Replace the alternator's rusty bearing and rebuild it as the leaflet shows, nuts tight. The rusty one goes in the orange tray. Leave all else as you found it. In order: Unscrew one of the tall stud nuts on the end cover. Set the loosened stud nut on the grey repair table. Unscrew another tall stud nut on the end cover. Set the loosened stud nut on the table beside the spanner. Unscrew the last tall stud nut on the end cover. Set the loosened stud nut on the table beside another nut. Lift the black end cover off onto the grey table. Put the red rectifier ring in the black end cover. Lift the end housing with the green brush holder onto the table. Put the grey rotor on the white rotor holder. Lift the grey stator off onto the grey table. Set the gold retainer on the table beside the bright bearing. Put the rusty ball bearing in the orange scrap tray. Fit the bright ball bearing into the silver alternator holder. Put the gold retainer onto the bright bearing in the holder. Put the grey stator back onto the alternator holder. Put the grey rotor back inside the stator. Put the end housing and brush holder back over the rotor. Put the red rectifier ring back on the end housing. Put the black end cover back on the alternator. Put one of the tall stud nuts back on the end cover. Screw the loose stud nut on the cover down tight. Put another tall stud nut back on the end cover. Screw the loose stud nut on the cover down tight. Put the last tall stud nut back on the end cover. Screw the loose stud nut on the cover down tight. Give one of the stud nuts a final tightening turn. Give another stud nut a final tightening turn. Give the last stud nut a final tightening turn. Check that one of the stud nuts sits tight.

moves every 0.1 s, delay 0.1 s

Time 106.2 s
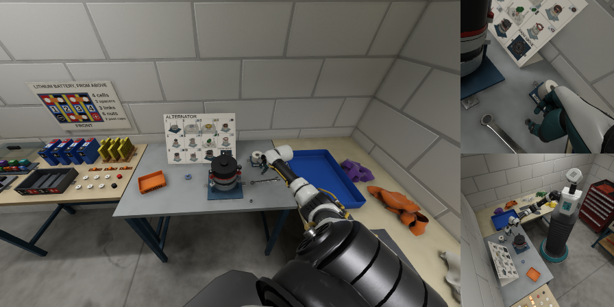C543 R544671408500600500469501595003t515534624i516561624m506543573r490540566l479539559e569614306 E463541

R479463484500519500500m500500501r500500501
R478467484500519500500
R478470484500519501500
R478472484500519501500
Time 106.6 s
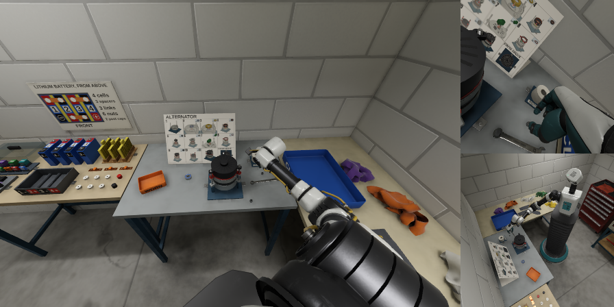C543 R536657402500600500495500600007t515531624i516563626m506543574r490540566l479539560e569617304 E463541

R477472484500519500500
R476473483499519500500
R474474481499519500500
R472474480500519500500
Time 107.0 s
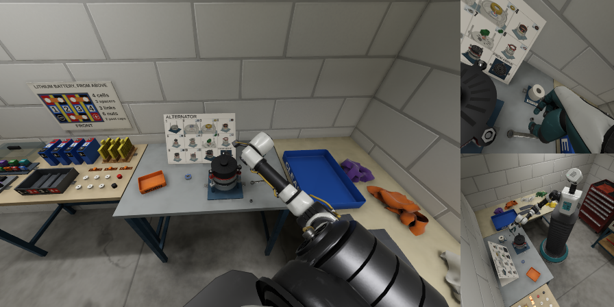C543 R527646396500600500521500598007t515531624i516563626m506543574r490540566l479539560e557623304 E463541

R470475478500519499500
R468477477499517499500
R470484478499514500500
R477496484499509500500
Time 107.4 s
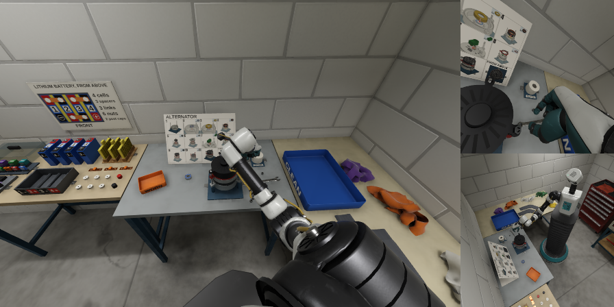C543 R515637387500600501545500589007t515531624i516563626m506543574r490540566l479539560e536628303 E463541

R487507490500505500500
R495514495500502500500
R499513498
hold
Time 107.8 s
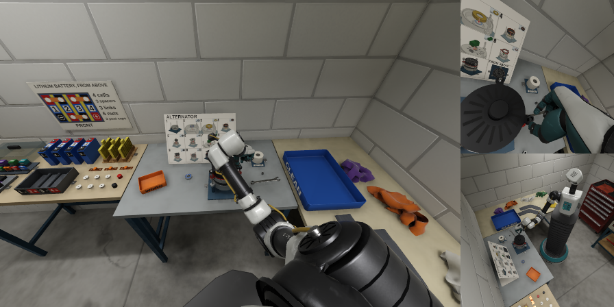C543 R511640384500600500552500586007t515531624i516563626m506543574r490540566l479539560e532630300 E463541

hold
hold
R499498499t500505500i500494500
R499499500500499500500
Ri501493499
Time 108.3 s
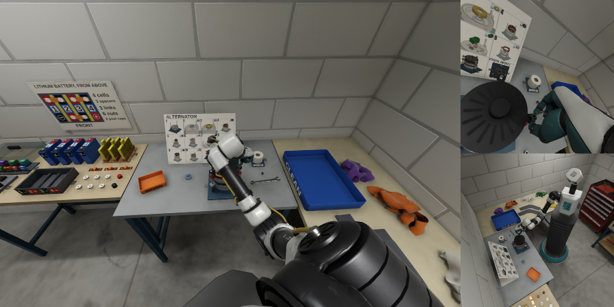C543 R511641384500600500551500586004t515533624i516561626m506543574r490540566l479539560e531630299 E463541

R500498499500497500500i500498499
R500498499500489500500t500505499i501493498r500500499
R499498499500479500500t501510497i502488496m500500497r500500497l500500497
R500498499500463500500t502514495i503484494l501500497
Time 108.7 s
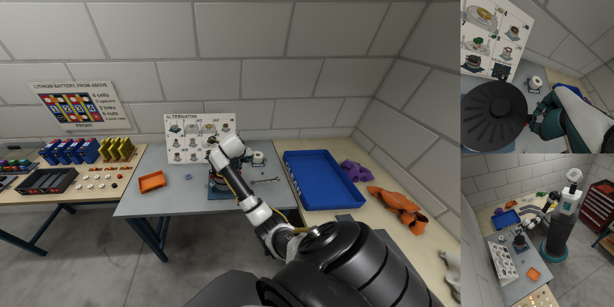C543 R511642384500600500542500591002t515534625i516558626m506543574r490540566l479539560e536630299 E463541

R500498499500450500500m500500497r500500497
R499498499501444500500t501515495i502485495m500500497r500500497l501501497
R498498499501444500500i502486495m500500497r500500497
R498498499500445501500t500514495m500500497r500500497
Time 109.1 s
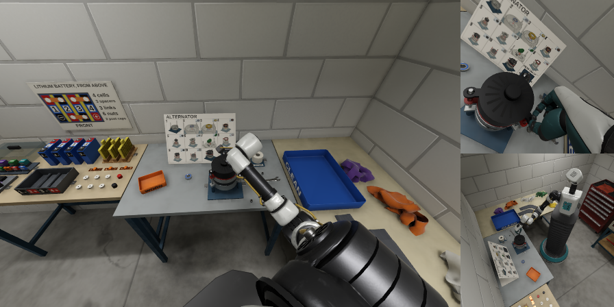C543 R510642385501600500476500597001t516534624i516557626m506544570r490540562l479540555e563622301 E463541

R498498499499447501500m500500497r500500497l500500498
R499498499499449501500
R499498499500451501500m500500497r500501497l500500498
R499498499500452501500
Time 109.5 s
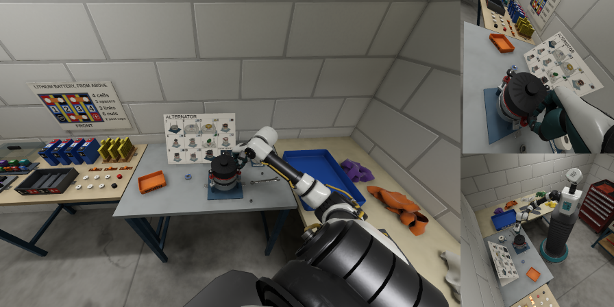C543 R510642384501600500417501556001t515535624i516557626m506544567r490540559l479540553e575607309 E463541

R499498499500451500500m500500497l500501499
R498498499500459501500t501510497i502489496m500500499
R499498499500490501500t500503499i500497499m500500501
R500498499500523500500t500499500i500502500r500500501l500499501
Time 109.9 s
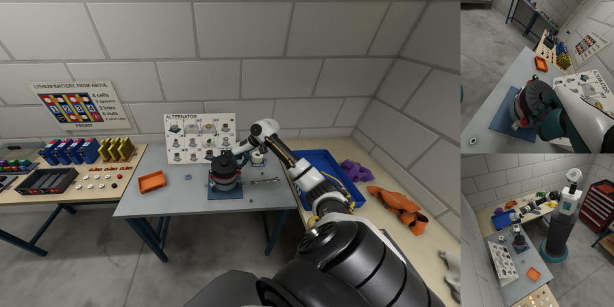C543 R510642384500600500400500501001t516534624i516557625m506544564r490541557l478541552e567607315 E463541

R501498498500542499500t499498500i499504500
R500498498500545500500t500497500i500504500
R499498499501547501500
R499499500501548500500t501500500i500501500
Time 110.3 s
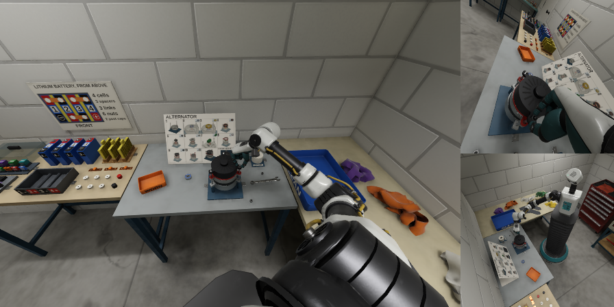C543 R510641384500600500415501553007t515531624i516562626m506544566r490541558l478540553e576608308 E463541

R499499499500550500500t500501500
R499499499500554500500i499501500m500500502r500499503l501500502
R499498499500556500500m500501504r500498503l500500502
R499499499500558499500m500500504r500499505l500499505
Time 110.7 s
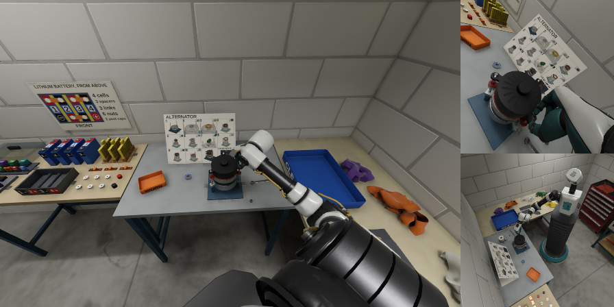C543 R510641384499600500471500596007t515532624i515563626m506544567r491540560l479540554e559624300 E463541

R499499499500558499500t500504500i501494500m500500507r499500506l500499505
R498499498499549499500
R498499498499535499500t500499500i501493500
R499499499499511499500t500501499i500497499
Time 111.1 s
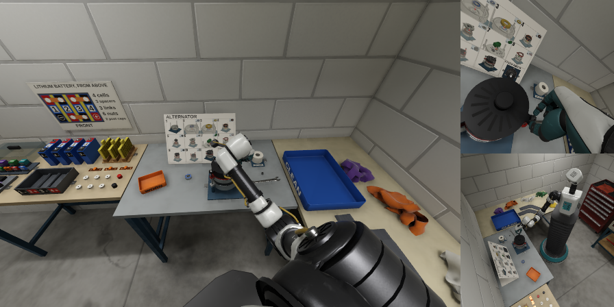C543 R511641384499600501541500591003t515533625i516559626m506544574r490540566l478539559e534630299 E463541

R500500499500487499500t501507498i501492497m500500499r500501499
R500499499500464499500t501513497i502487495m500500497r500500497l501501498
R500498498500449500500t502515496i503486495
R499498498500443500500i502487495m500500497r500500497l501501497
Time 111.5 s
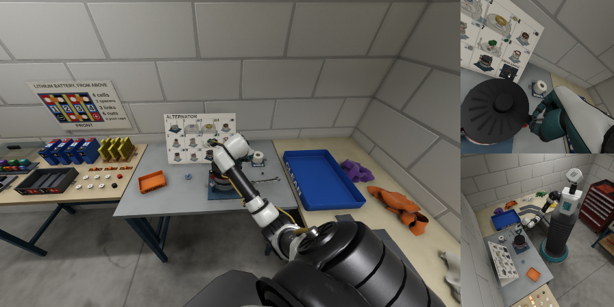C543 R511641385500600500518500598002t515533624i516557625m507544572r490540564l479539558e548629299 E463541

R499498498500441500500t501515495m500500497r500500497
R498499498500444500500i502486495m500500497l500500498
R498499498499447501500m500500497r500500497l500500498
R499498499499450501500
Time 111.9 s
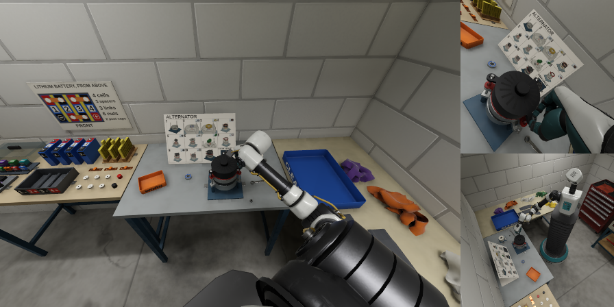C543 R510642384501600501443500582001t516535624i516557626m507544569r490540561l479540555e573613305 E463541

R499498499500451501500t501513496m500500497r500501497l500501498
R499499499500453500500
R499499499500452500500m500500497r500501498l500501498
R498498499499455501500t501510497i501488496
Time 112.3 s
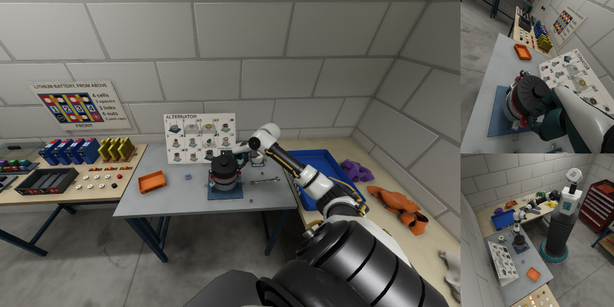C543 R510641384501600501404501530001t515535624i517558626m507544566r490541558l478541553e571607313 E463541

R498498499499483501500t500504499i500496499m500501500l501500500
R499499499500517500500t500499500i500501500m500500502r500500501l500499501
R501499499500540500500t500498499i500504500
R500498498500546501500i500504500l500500501
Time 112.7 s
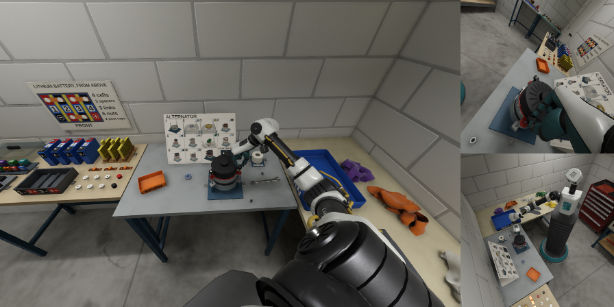C543 R510642384501600500402501520003t515533624i516559626m507545566r490541558l478541553e573606312 E463541

R499498498501547501500t500498500
R499498499501548500500t500500501
R499498499500550500500t500501500
R499498500500553500500t500501500
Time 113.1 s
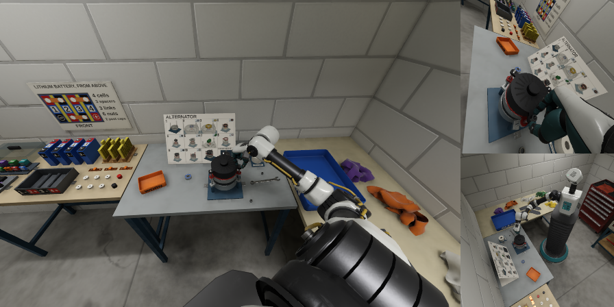C543 R510641384500600500435500576007t515531624i516562626m507544566r490541559l478541553e572614304 E463541

R499498500500555500500i499501500m500499503r500499503l500500502
R499499499500558499500t500499500m500498504r500498503l500500503
R499499498500559499500t500502501i500495500m499500507r500499507l501498506
R498499497500550499500t500499501i500494500r500500505
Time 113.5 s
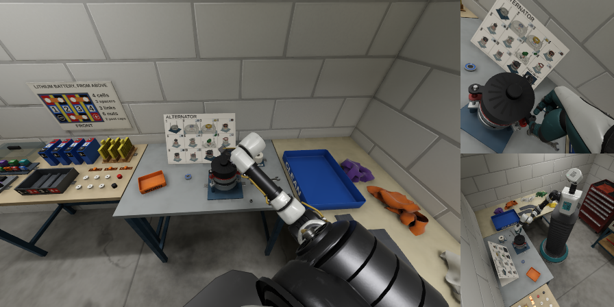C543 R511641385499600500508500600006t515531624i515563626m507543570r490540561l478541556e544629299 E463541

R498499498499537499500t500499500i500493500
R499499499499515499500t501504499i501496499m500500501
R499499499499492499500t501510497i502491496m500500499r500501499l500501499
R500499499500468499500t501514496i502486494m501500497r500500497l501500497
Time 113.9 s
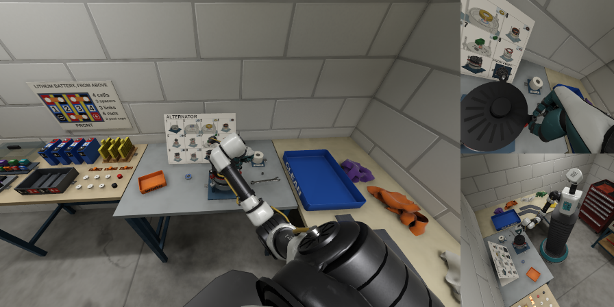C543 R511641384500600500545500589003t515533624i516558626m506544574r490540566l479539560e535630299 E463541

R500498499500451500500t501515495i502485494l501500497
R499498499500444500500m500500497r500500497l501500497
R499498498500442500500i502487495m500500497r500500497l500500497
R499498498500444500500m500500497r500500497
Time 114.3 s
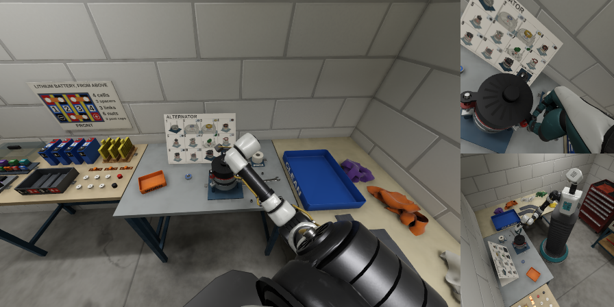C543 R510642385501600500481500598001t515534624i516557625m506544571r490540562l479539556e562623301 E463541

R498498498500447501500m500500497r500500497l500500498
R498498499500450501500t501513496m500500497r500501497l500501498
R499498499500452501500
R499498499499453500500m500500497r500501498l500501498
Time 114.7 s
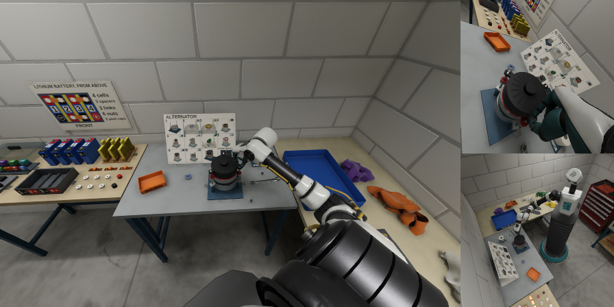C543 R510642384501600500421500561001t515535624i516557625m507544567r490540558l479540553e575608308 E463541

R499498499499453500500
R499498499500452501500t501511497i502487496m500500498
R499498499500475501500t500505498i501494498m499500500
R499498499500511501500t500499500i500501500m500500502r500500501l500500501
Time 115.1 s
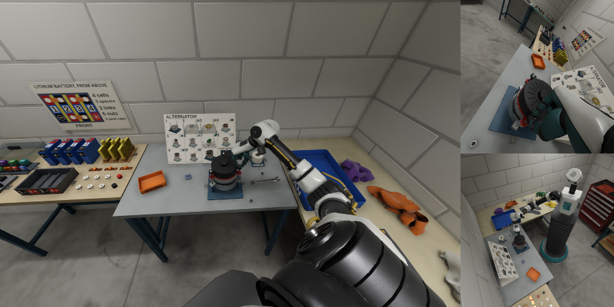C543 R510641384500600500400500502002t515534624i516557625m507544564r491541557l478541552e567607316 E463541

R500498499500537500500t500498500i500503500m500500502
R501498498500545500500t500498500i499504500
R500498498500546500500
R499498499501548500500t500501500
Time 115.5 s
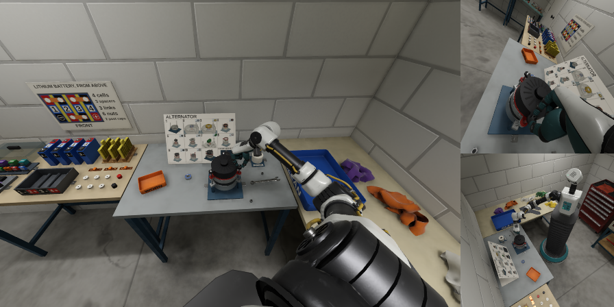C543 R510641384500600500412501548006t515532624i515561626m506544566r491541558l478541553e576607308 E463541

R498499500501549500500t500501500
R499499500500552500500
R499498500500555500500i500501500m500500502r500500502l500500501
R499498499500558500500t500499500r500500504l500500502
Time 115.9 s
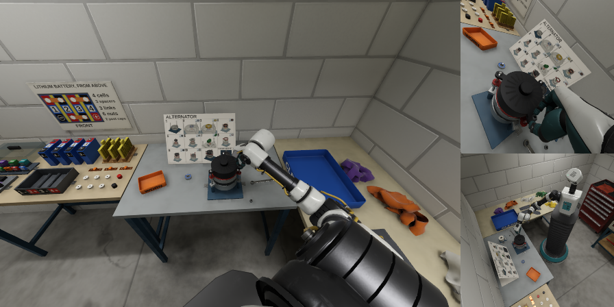C543 R510641385500600500463500593006t515532624i515561625m506544566r491541558l478541553e562622301 E463541

R499499498500560500500m500500502
R499499498499553499500m500500502l500500502
R498499498499541499500m500500502r500500502
R499499498499526499500m500500502l500500502
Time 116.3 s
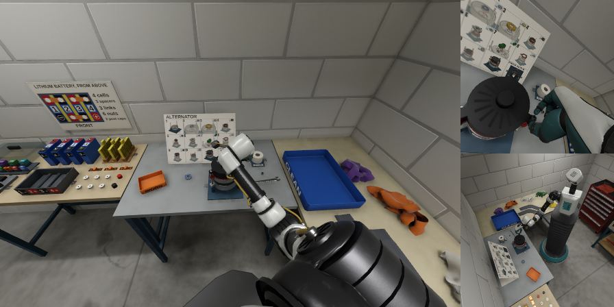C543 R511641384499600500537500593007t515531624i515563625m507544569r491541562l478540555e535630299 E463541

R499499498500512499500m500500502r499500502
Rm500500502r499500502l500500502
Rm500500502r500500502l501499503
Rm500500502
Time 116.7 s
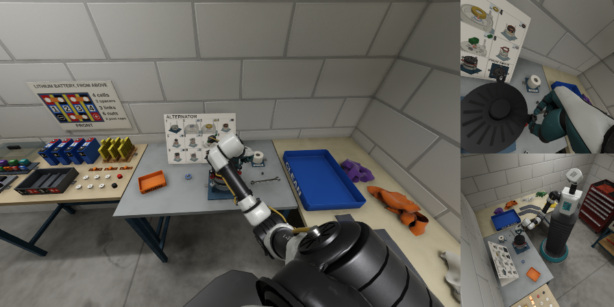C543 R511641384500600501552500585007t515531624i515563625m507544572r490541564l478540557e531630299 E463541

R499499499t500504500i500495500m500499502r500500501
R500499500
R500499500500499500500t500504500i501495500
Rt500501500i500498499
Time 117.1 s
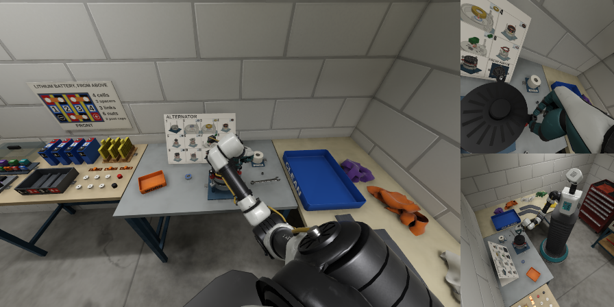C543 R511641384500600500552500586003t515533624i516559626m507543574r490541566l479539559e531630300 E463541

R500499499500497500500t501506498i501494498m500500499r500500499l500500499
R500499499500489500500t501512496i502489496m500500497r500500497l500500497
R500499499500477500500t501514495i502486495
R500499500500461500500i502487495m500500497r500500497
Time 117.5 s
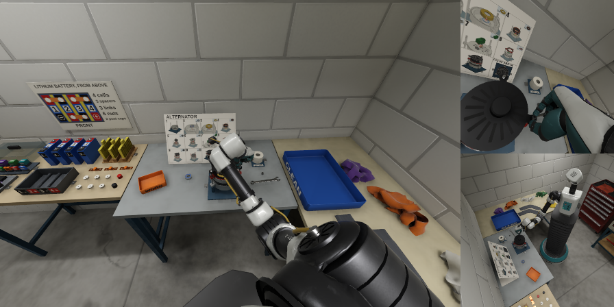C543 R511642385500600500538500593001t515534624i516557625m507543571r490540563l479540557e537630299 E463541

R500498500500449500500t501514495m500500497r500500497l501501498
R500498499500443500500t501514496i502488496m500500497l501501498
R499498499500442500500m500500497r500500497l501501498
R499498499500445501500t500515495m500500497l500500498
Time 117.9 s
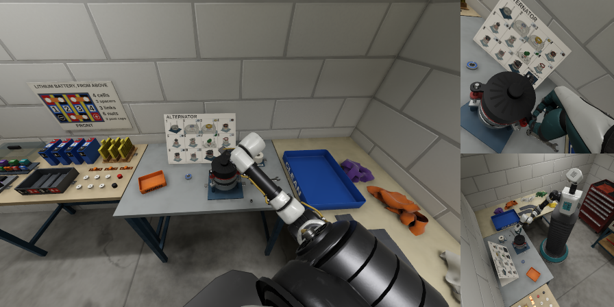C543 R510642385501600500465500594001t516534624i516557625m507544568r490540560l479541555e564621302 E463541

R499498499500449501500t500514495m500500497r500501497l500500498
R499498499500452501500
R499499500500453501500t500513496i502486495m500500497r500501498l500501498
R499499500500454500500
